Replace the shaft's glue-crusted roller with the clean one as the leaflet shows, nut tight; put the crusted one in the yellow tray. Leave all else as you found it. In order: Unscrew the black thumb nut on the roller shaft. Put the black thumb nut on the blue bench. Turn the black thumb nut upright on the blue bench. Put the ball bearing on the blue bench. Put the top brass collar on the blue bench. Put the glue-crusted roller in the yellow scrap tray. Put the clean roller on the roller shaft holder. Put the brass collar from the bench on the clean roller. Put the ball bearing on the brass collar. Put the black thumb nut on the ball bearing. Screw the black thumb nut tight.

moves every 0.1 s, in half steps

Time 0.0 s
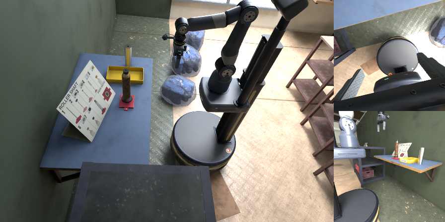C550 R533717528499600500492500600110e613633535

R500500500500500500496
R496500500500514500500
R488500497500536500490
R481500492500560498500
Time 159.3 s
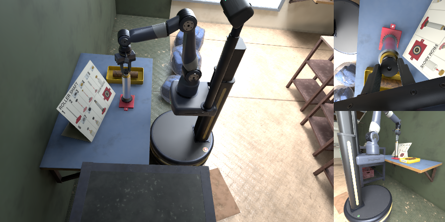C550 R459735516500600500413500450034e538652531

hold
R502498502500504500500
R502498502500526500500
R502498502500554500500
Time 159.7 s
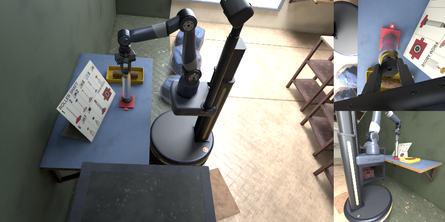C550 R459735516500600500409500458032e538652531

R502498502500578500500
R502498502500596500500
R502498502502602500500
R502498502502604500500
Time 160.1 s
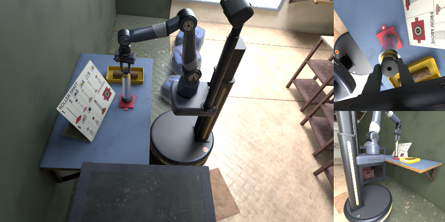C550 R459735516500600500403500524032e538652531

R502498502502606500500
R502498502502604500500
R502498502502606500500
R502498502502604498500
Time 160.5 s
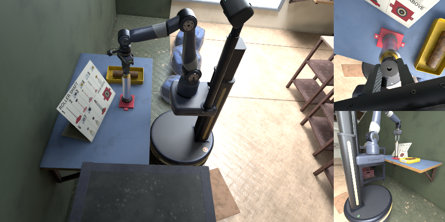C550 R458735516500600500450500586032e538651531

R502498502502604498500
R502498500502604498500
R504498500502604498500
R504498500502604498500
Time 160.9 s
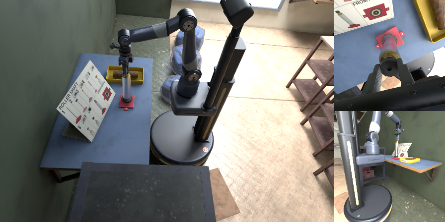C550 R458735517500600500516500599032e538651531

R504498500502606498500
R502498500502604498500
R502498500500604498500
R502498500500604498500
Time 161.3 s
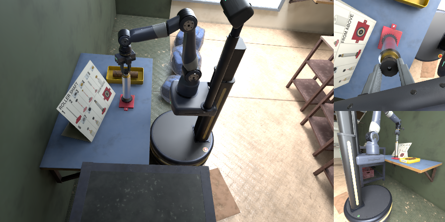C550 R458735517499600500582501557032e538651531

R502498500500606498500
R502498500500604498500
R502498500500588498500
R502498500500568498500
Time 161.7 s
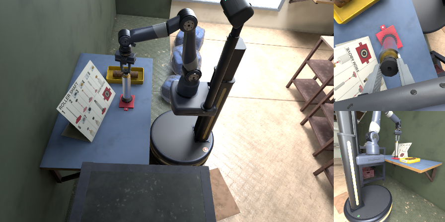C550 R459735517499600500599501485032e538651531

R502498500500542498500
hold
hold
R502500502500506500522
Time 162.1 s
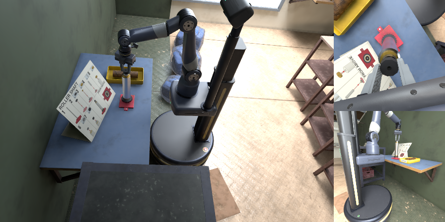C550 R459735516500600500593500464034e538651531

hold
hold
R502498500
hold
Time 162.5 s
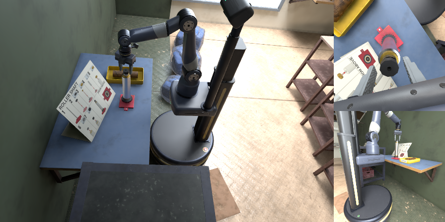C550 R459735516500600500592500461056e538651531

hold
R500498502
R500486502
R500472502
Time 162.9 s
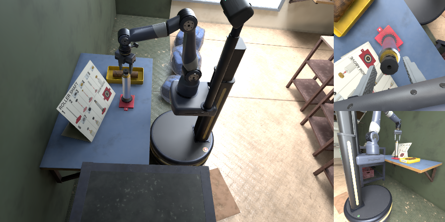C550 R459733516500600500592500461056e538651531

R502448500
R502426500
R502414500
R500418502
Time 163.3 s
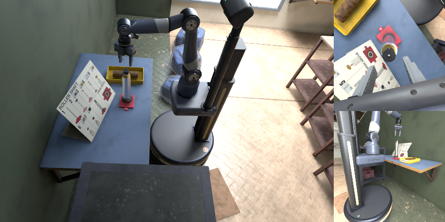C550 R459717516500600500592500461056e541651531

R500438502
R500464502
R500482500
hold
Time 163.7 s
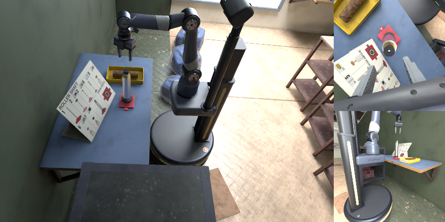C550 R459710516500600500592500461056e542651531

hold
R502500502
hold
hold
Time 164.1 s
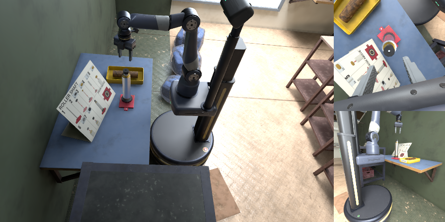C550 R459710516500600500592500461056e542651531

hold
hold
hold
